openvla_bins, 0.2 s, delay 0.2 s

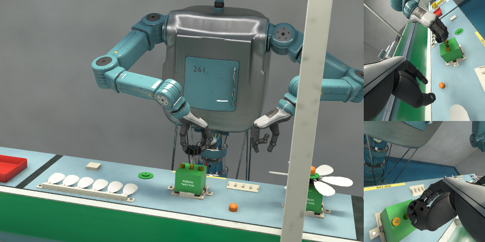R 39 88 1824, -7 95 32, 95 -4 32, 43, tips 16 18 124, 24 76 125, 6 77 125. L 257 86 1730, -5 95 30, 97 -3 25, 16, tips 15 -25 124, 16 -68 125, 7 -44 74. Base. Camera 810, 5 -95 -31

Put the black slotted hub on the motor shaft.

128 139 132 130 126 127 76 128 128 128 128 128 128 128 128 128 128 128 128 128 128 128 40 128 128 128 128 128 128 128 128 128 128 128 128
